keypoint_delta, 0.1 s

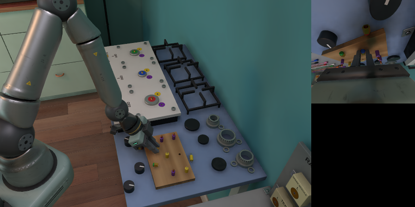R -2 819 616, 57 82 -7, 12 0 99, 15. Base. Camera 854, 0 69 72, 100 0 0

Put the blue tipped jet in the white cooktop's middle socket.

R500496500502500515498500485 B500500500
